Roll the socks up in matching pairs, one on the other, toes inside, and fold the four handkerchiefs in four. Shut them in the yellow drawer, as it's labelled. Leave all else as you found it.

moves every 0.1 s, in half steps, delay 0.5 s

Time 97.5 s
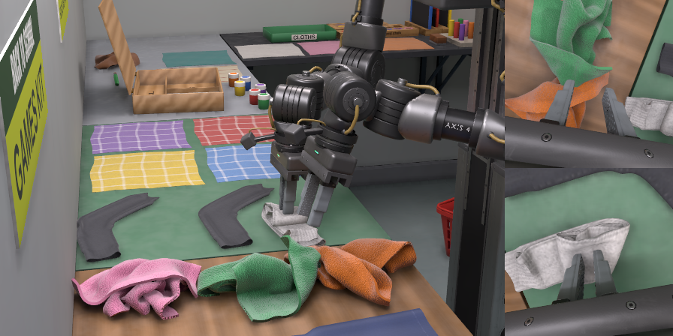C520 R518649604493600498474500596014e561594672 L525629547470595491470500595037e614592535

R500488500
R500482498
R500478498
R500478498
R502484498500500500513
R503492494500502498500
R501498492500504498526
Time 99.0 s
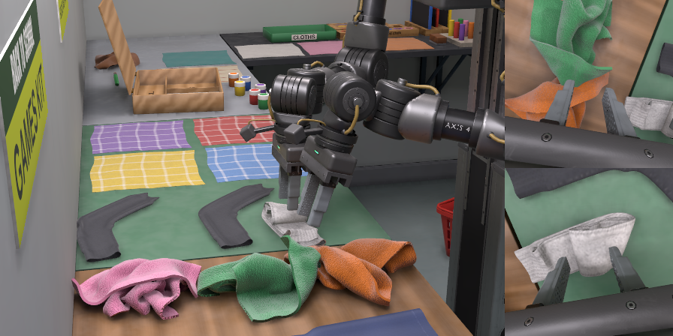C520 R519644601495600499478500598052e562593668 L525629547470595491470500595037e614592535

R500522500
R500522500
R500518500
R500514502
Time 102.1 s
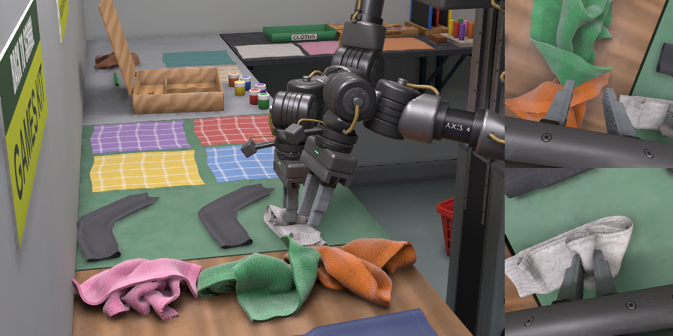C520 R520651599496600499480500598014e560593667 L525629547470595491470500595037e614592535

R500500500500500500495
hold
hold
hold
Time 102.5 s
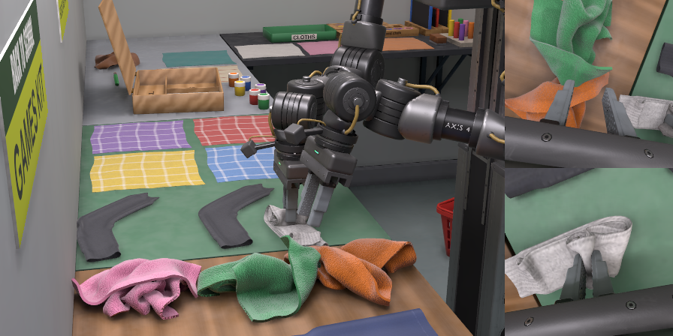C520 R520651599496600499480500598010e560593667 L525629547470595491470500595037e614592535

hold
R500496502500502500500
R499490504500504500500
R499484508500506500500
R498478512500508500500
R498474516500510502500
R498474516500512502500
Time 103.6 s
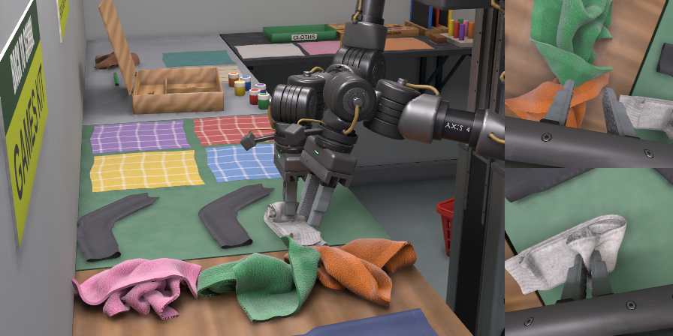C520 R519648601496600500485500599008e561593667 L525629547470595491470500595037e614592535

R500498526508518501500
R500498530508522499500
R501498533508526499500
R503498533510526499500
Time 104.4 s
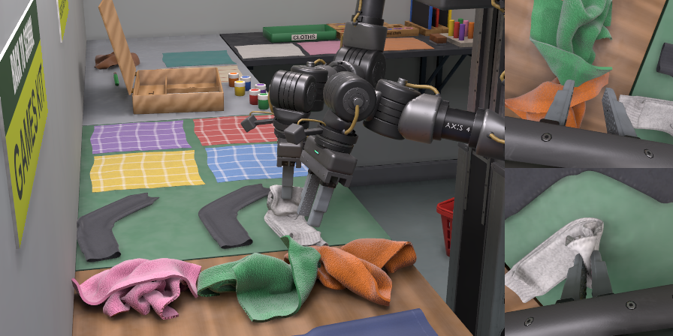C520 R519643610495600505508495600008e562594673 L525629547470595491470500595037e614592535

R501504506512510500500
R500506500514500498500
R497508495514494498500
R497510492516492498500
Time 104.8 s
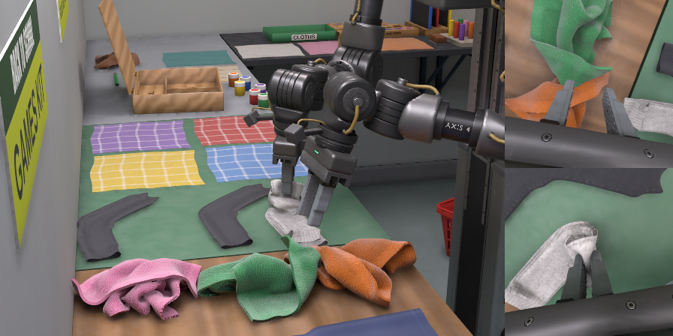C520 R519643616497599513525489596008e561594675 L525629547470595491470500595037e614592535

R497514492516494498500
R497516493514494498500
R497514493512494498500
R497512493510496499500
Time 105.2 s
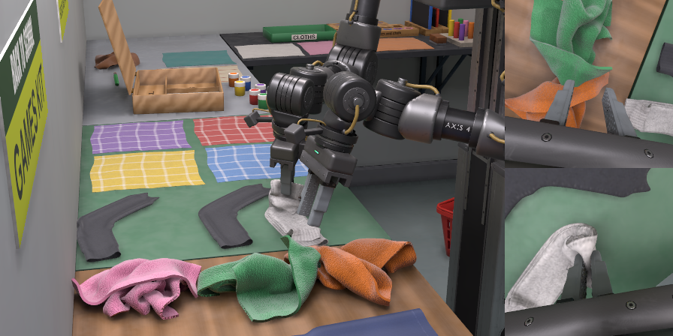C520 R519644617498598521530481594008e558593674 L525629547470595491470500595037e614592535

R497510495508498499500
R498508498504498499500
hold
hold
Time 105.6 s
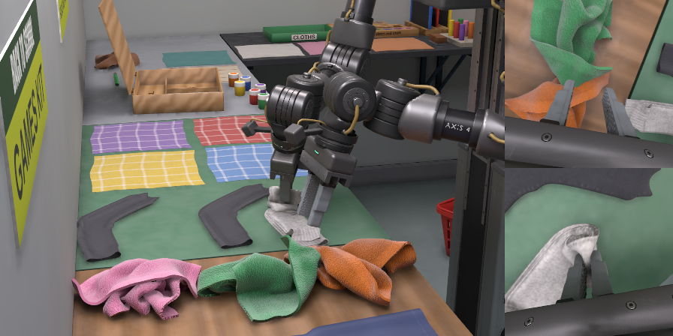C520 R518647615498595531525470592008e553592669 L525629547470595491470500595037e614592535

hold
R500496502498500500500
R500492502496502501500
R502486502494504501500
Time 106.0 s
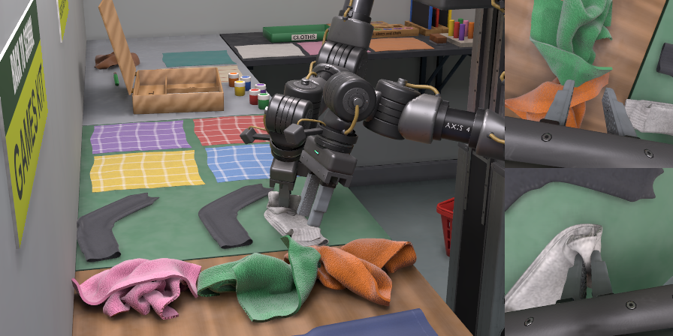C520 R518649614498594535523466591008e551590665 L525629547470595491470500595037e614592535

R503482505492506503500
R503478507488508502500
R503478507488508502500
R503478507488508502500
R501480506490506503500
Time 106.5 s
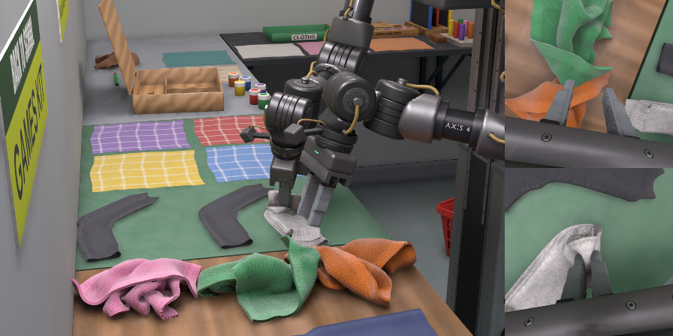C520 R518648614498594534523468592008e551591666 L525629547470595491470500595037e614592535

R501484504492506503500
R502488502494504501500
hold
hold
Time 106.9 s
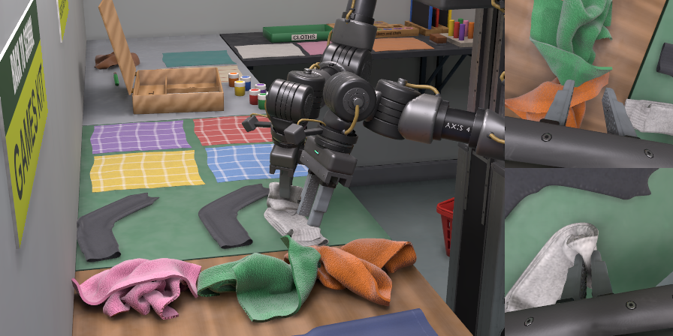C520 R519644615498597526527476593008e554592671 L525629547470595491470500595037e614592535

R500500500
hold
hold
hold
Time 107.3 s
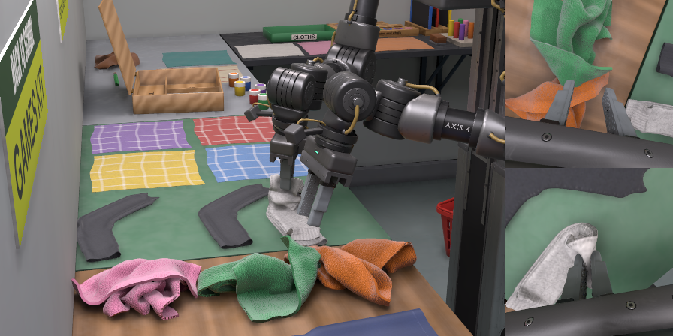C520 R519640616497598519531483593008e557593674 L525629547470595491470500595037e614592535

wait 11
R498496498500500502500
R497492495500498502500
R495488491500494502500
R495486489500490502500
R496488487502490502500
R498492488502490500500
R500496488502492500500
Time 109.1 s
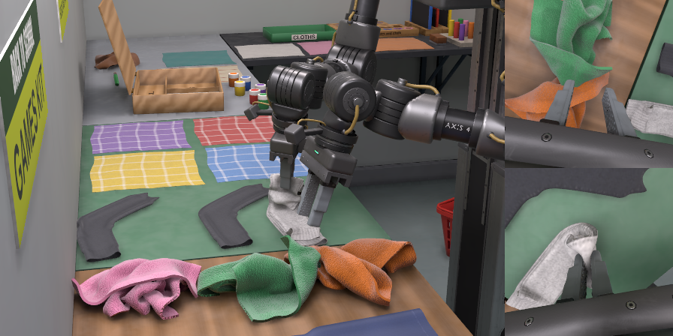C520 R519640616496598519531483594008e557593674 L525629547470595491470500595037e614592535

R500502488502492500500
R500506488502492500500
R502510486502492500500
R502510486502492502500
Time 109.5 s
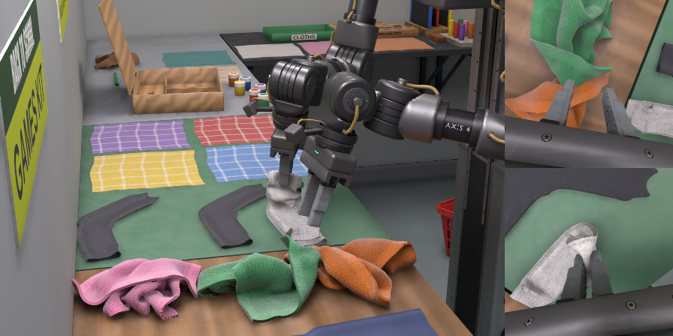C520 R518637614494598519525483595008e555593672 L525629547470595491470500595037e614592535

R502512486504492503500
R501514490502494500500
R501514492502494500500
R501514496504496501500
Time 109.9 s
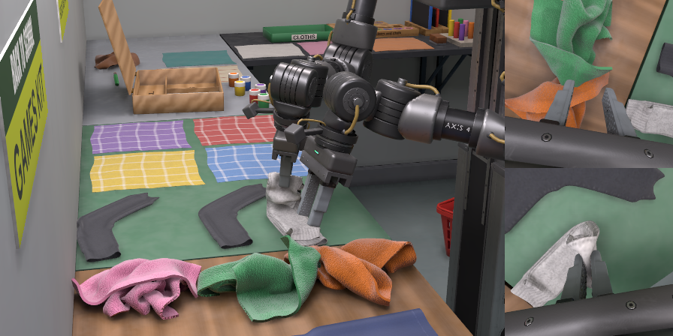C520 R518638611493598520520482596008e554592670 L525629547470595491470500595037e614592535

R500514498508498501500
R500516498508500499500
R500518498508500499500
R500518498508498501500
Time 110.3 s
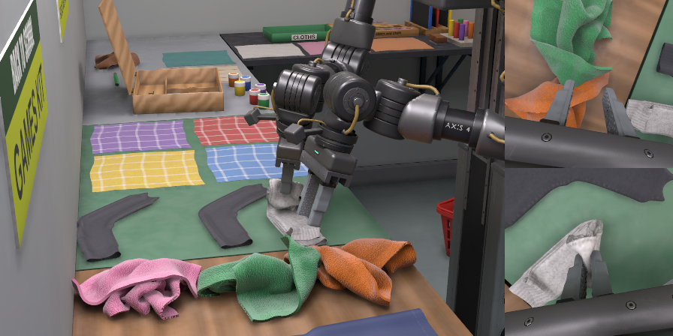C520 R518640609491597522515480597008e553591669 L525629547470595491470500595037e614592535

R500516500506498501500
R500512500504500501500
R500508500
R500504500502500500500
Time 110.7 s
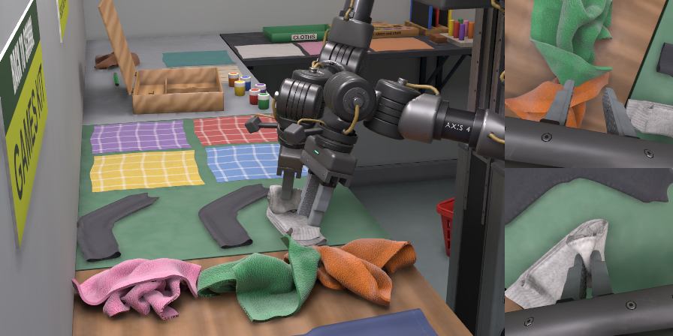C520 R518643608490596526513476596008e551591667 L525629547470595491470500595037e614592535

hold
hold
hold
R502502502
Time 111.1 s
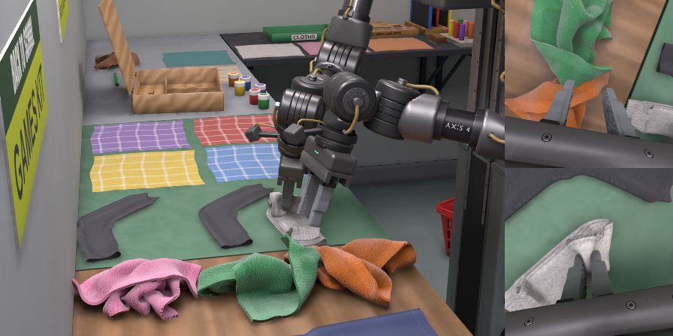C520 R518647608490595530513472595008e550590665 L525629547470595491470500595037e614592535

R501504506
R503506510
R502506512
R502506512
R501504510500500500510
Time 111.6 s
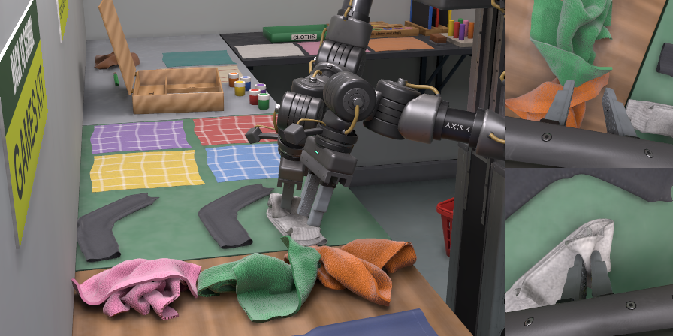C520 R518647608489595530513471595008e550590664 L525629547470595491470500595037e614592535

R501502504
R500500500502500500508
R501500496
R501500494500500500508
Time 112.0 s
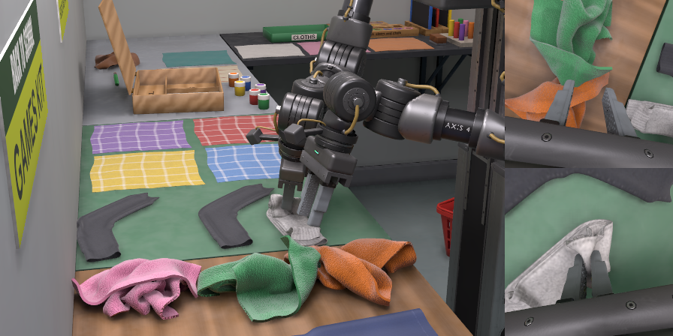C520 R519648610490595530513471595008e550590666 L525629547470595491470500595037e614592535

R501500494
hold
hold
hold
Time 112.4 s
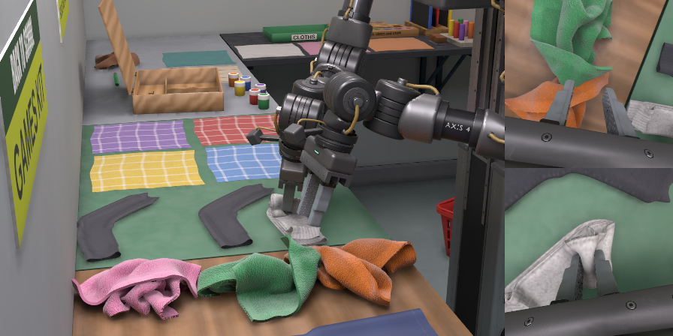C520 R519649610489595531513471595016e550590666 L525629547470595491470500595037e614592535

R500494498
R500488498496498499503
R501480496494498501500
R501476496492498501500
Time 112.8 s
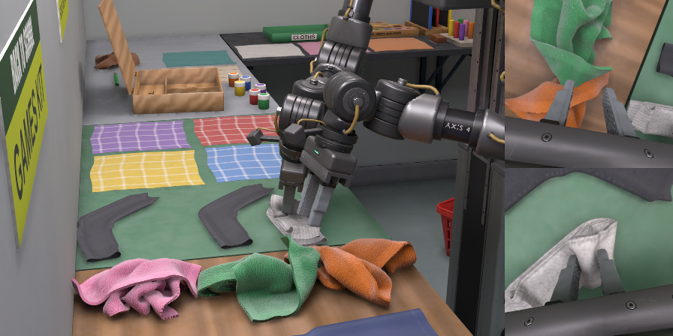C520 R519649610489595530513471595024e550590666 L525629547470595491470500595037e614592535

R501472496488496500500
R501470496486494502503
R501474496486494502500
R498480498486496502505
R497490504480496499500
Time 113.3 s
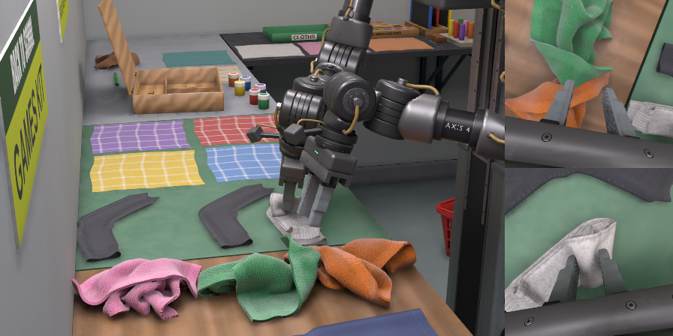C520 R519647609489595528512473596027e551591667 L525629547470595491470500595037e614592535

R497494510474496498505
R495496518470496498500
R493496523470496500505
R493496521474496500500
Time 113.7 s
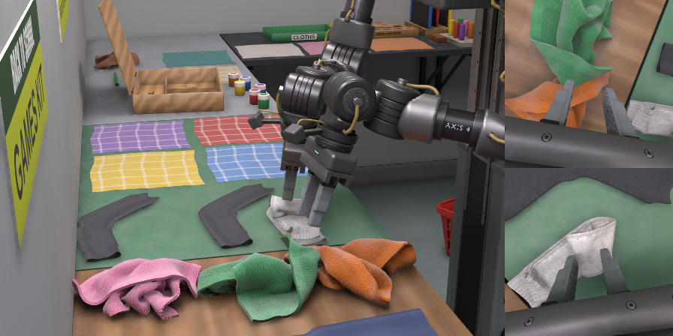C520 R519641608487597519509482598030e553592670 L525629547470595491470500595037e614592535

R496498516480498499500
R497500508488500500500
hold
hold
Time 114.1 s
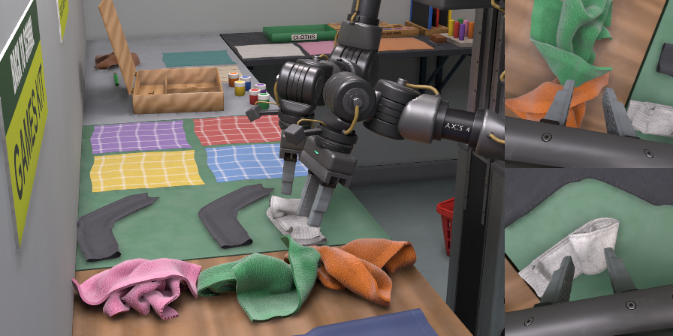C520 R518639610488599502506499600040e560594677 L525629547470595491470500595037e614592535

hold
hold
R497498510502502498500 L499500504
R489498521504504499497 L499500506
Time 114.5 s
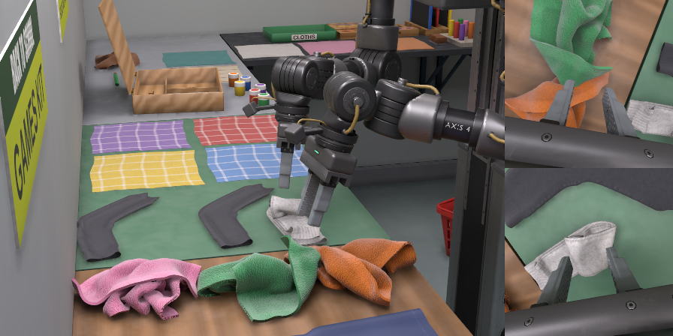C520 R517639613489598486505514599045e572596680 L525629547470595491470500595037e614592535

R479496535504506499500 L498500512
R470494552506508499500 L498500516
R462494565508510497500 L495498520
R457494573509512495500 L495498523
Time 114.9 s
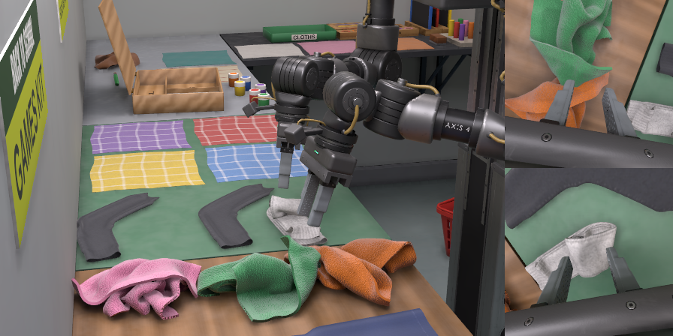C520 R517639613489598486505514599045e572596681 L525629547470595491470500595037e614592535

R453494576509514495500 L494500529
R451494576511514495500 L495502534500502498503
R449496572510514497500e475500506 L496504544499504496500
R450496568508514497497e473498504 L494504556497506495505
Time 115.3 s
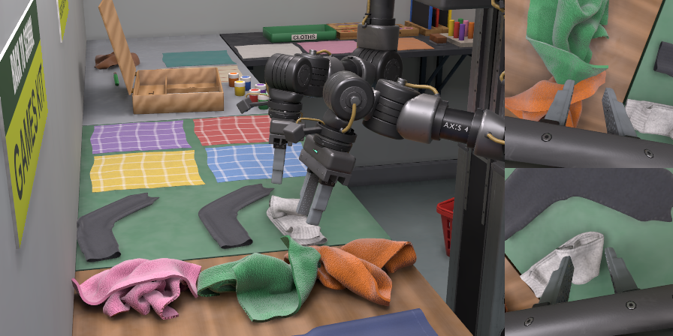C520 R512638621489599490509511599042e571596682 L524629550470595491470500595037e612591532

R451500562507512497500e476498501 L493506562497508495500
R447500557503512496500 L494506568497508493500
R444500555500512498500 L495508576497510493500
R437500556498514498500 L495508580495512493504
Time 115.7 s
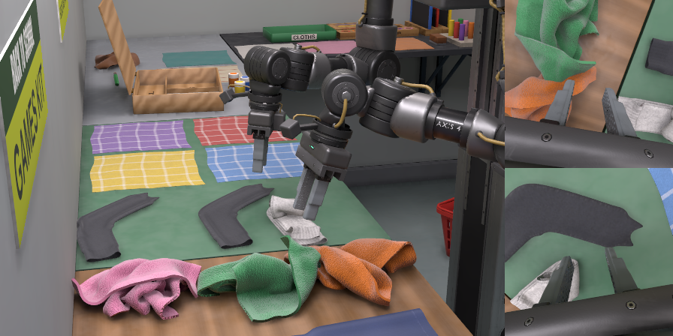C520 R504637635492600497518505598042e570596683 L523629555470595491470500596037e608591529

R429502558498514498500 L494510584495512491500
R427502556499514496500 L494510582495512491500
R428502554501514496500 L495510580495514491500
R430502553500512498497 L495510578493514491504
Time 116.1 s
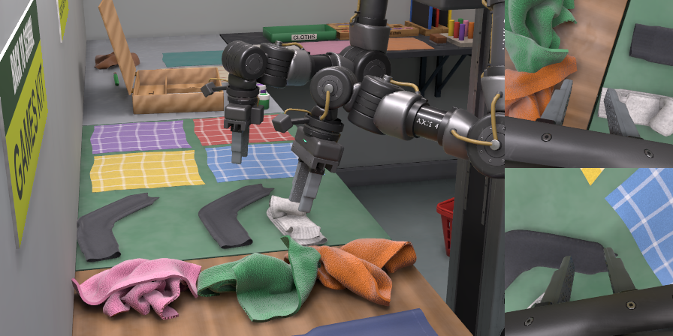C520 R493636648494600501527500596039e565595682 L522630567473596490475503597042e597590527

R435502547500512498497 L496512572494514489500
R439500544500510498500 L497512566493514491500
R446500537500510500500 L500512559493514491500
R455500530498508500500 L499510550493514491500
